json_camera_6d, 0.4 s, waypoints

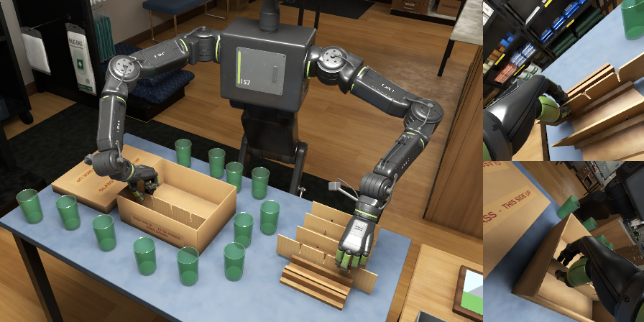R -303 104 1354, 10 81 57, 49 -54 68, 17, tips 15 31 125, 24 63 125, 6 63 125, -10 40 66, -22 39 59. L 273 273 1149, -5 83 56, 49 -47 73, 1, tips 15 -38 125, 23 -54 125, 6 -53 126, -10 -40 66, -21 -39 59. Base. Camera 981, 3 -80 -60
{"right": {"position": [-0.303, 0.104, 1.354], "rotation": [-0.867, -0.207, 0.453, 0.487, -0.544, 0.683], "gripper": 0.017, "thumb": [0.015, 0.031, 0.125], "index": [0.024, 0.063, 0.125], "middle": [0.006, 0.063, 0.125], "ring": [-0.010, 0.040, 0.066], "little": [-0.022, 0.039, 0.059]}, "left": {"position": [0.273, 0.273, 1.149], "rotation": [-0.871, -0.308, 0.384, 0.490, -0.471, 0.734], "gripper": 0.001, "thumb": [0.015, -0.038, 0.125], "index": [0.023, -0.054, 0.125], "middle": [0.006, -0.053, 0.126], "ring": [-0.010, -0.040, 0.066], "little": [-0.021, -0.039, 0.059]}, "base": [0.000, 0.000, 0.000]}

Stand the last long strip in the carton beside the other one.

{"right": {"position": [-0.303, 0.104, 1.354], "rotation": [-0.867, -0.206, 0.454, 0.487, -0.544, 0.683], "gripper": 0.017, "thumb": [0.015, 0.031, 0.125], "index": [0.024, 0.063, 0.125], "middle": [0.006, 0.063, 0.125], "ring": [-0.010, 0.040, 0.066], "little": [-0.021, 0.039, 0.059]}, "left": {"position": [0.274, 0.247, 1.130], "rotation": [-0.867, -0.318, 0.385, 0.496, -0.471, 0.729], "gripper": 0.000, "thumb": [0.016, -0.051, 0.121], "index": [0.022, -0.050, 0.124], "middle": [0.005, -0.046, 0.123], "ring": [-0.010, -0.040, 0.063], "little": [-0.021, -0.039, 0.056]}, "base": [-0.001, 0.000, 0.000]}
